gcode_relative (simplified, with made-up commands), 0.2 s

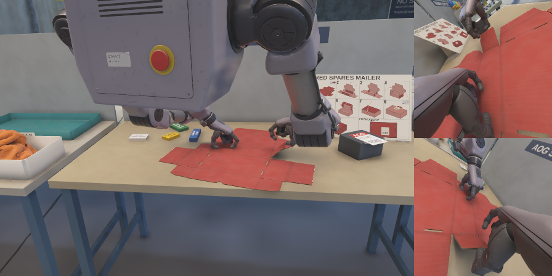R 611 -152 55, 8 11 -99, 49 86 13, 26, tips 16 19 107, 24 76 110, 5 43 74, -11 40 67, -27 37 60. L 600 91 1, 1 0 -100, -50 87 -1, 31, tips 15 -15 109, 24 -78 110, 5 -43 74, -11 -40 66, -27 -37 59. Base. Camera -513 -313 520, 85 37 -37, 38 -92 -4

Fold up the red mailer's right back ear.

T1 G91 G1 X0.0 Y20.4 Z7.9 A0.0 B0.0 C0.0 S24.5
T2 G91 G1 X0.0 Y0.0 Z0.0 A0.0 B0.0 C0.0 S32.1
T2 M100 (thumb) 0.1 -1.2 0.0
T2 M100 (index) -1.0 0.3 0.0
